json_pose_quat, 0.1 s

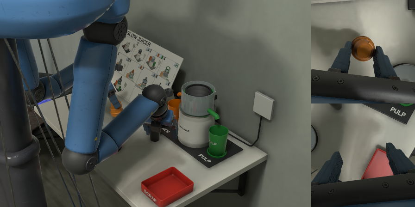R 359 -178 184, 39 17 -91, 39 -92 0, 88. L 507 201 94, 33 -18 -93, -47 -88 0, 45. Base. Camera -670 -1006 1108, 66 55 -52, 64 -77 0
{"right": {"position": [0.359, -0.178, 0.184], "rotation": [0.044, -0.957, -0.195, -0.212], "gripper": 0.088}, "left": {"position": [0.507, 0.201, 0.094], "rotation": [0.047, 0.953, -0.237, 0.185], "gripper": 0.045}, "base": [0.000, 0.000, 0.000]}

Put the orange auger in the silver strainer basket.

{"left": {"position": [0.511, 0.192, 0.124], "rotation": [0.047, 0.952, -0.241, 0.185], "gripper": 0.035}}
